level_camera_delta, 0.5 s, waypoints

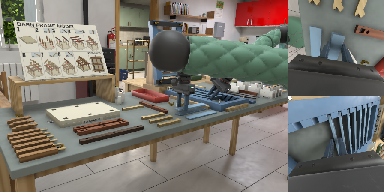R 402 314 1395, -34 82 46, -49 -58 65, 16. L 197 325 1165, 0 100 0, -60 0 80, 35. Base. Camera 364, 1 23 97, 100 -3 0

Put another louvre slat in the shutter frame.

R518432427527500521508 L517418524483500487490 B500500500
